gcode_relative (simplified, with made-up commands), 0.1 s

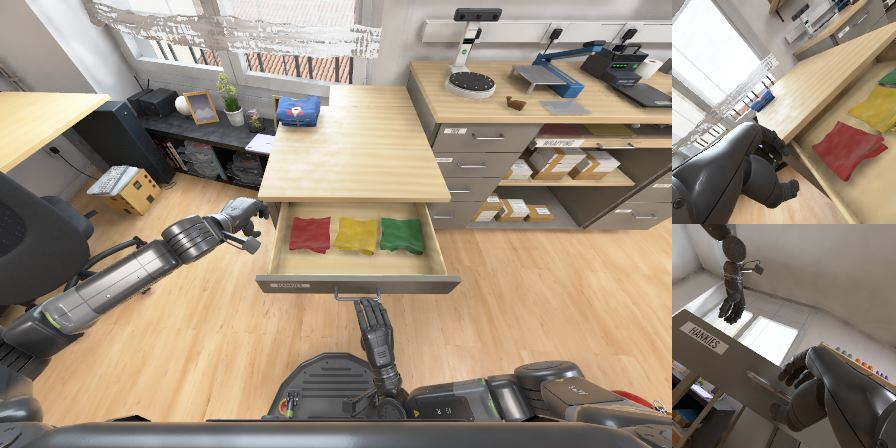R 292 -63 705, 91 24 -34, 33 9 94, 33, tips 15 23 124, 21 71 125, 4 71 126, -13 71 122, -28 73 109. L 484 208 837, 30 -8 -95, -92 24 -31, 36, tips 15 -21 124, 21 -72 126, 4 -72 125, -13 -72 122, -28 -75 109. Base. Head 0 49. Camera 103 1 1338, 61 0 -80, 0 -100 0

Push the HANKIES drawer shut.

T1 G91 G1 X8.2 Y1.8 Z-0.2 A0.0 B0.0 C0.0 S31.1
T1 M100 (little) 0.0 -1.1 0.0
T2 G91 G1 X0.0 Y0.0 Z0.0 A0.0 B0.0 C0.0 S35.4
